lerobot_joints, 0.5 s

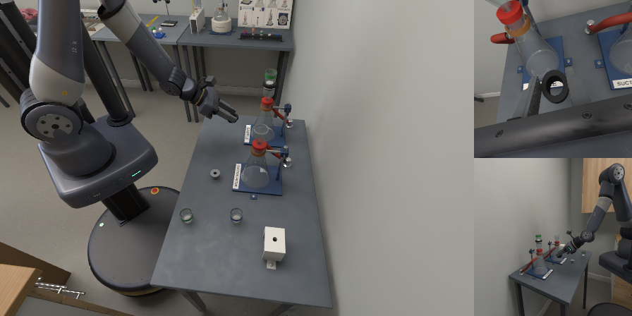R joints -82 38 117 -131 34 -23, 224 453 149, 52 62 -59, 76 -65 0, 36. Torso joints 516. Camera 688 43 627, -48 45 -75, 68 74 1
{"j1.pos": -81.6, "j2.pos": 38.0, "j3.pos": 116.6, "j4.pos": -130.8, "j5.pos": 34.5, "j6.pos": -23.3, "grip.pos": 33, "t1.pos": 516.5}

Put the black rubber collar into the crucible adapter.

{"j1.pos": -72.8, "j2.pos": 23.1, "j3.pos": 112.2, "j4.pos": -98.7, "j5.pos": 27.3, "j6.pos": -58.3, "grip.pos": 32, "t1.pos": 516.5}
